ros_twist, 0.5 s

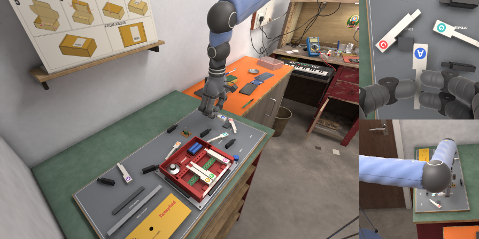R 689 -342 75, -1 0 -100, 47 88 -1, 2, tips 0 -14 158, 15 10 160, -15 10 160. Camera 629 293 524, 25 -75 -60, -96 -29 -4

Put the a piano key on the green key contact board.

twist: {linear: {x: -0.017, y: 0.280, z: -0.001}, angular: {x: -0.01, y: -0.02, z: 0.04}}
gripper: {position: 0.000}
thumb: {thumb_x: 0.000, thumb_y: 0.000, thumb_z: 0.000}
index: {index_x: 0.000, index_y: 0.000, index_z: 0.000}
middle: {middle_x: 0.000, middle_y: 0.000, middle_z: 0.000}
